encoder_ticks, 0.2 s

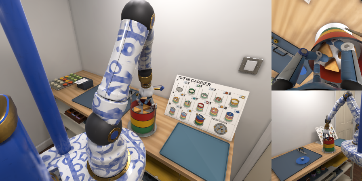R joints -7 24 25 124 -30 23 -145, 444 202 148, 23 9 -97, -91 -34 -24, 47, tips 0 23 115, 31 18 148, -30 18 148. Torso joints 579. Base. Camera -60 -309 648, 54 68 -50, 78 -62 0
1967,2319,2330,3453,1708,2312,393,47,0,23,115,31,18,148,-30,18,148,579,0,0,2048

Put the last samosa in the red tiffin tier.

1967,2319,2330,3453,1708,2312,393,54,0,23,115,37,22,148,-37,22,148,579,0,0,2048
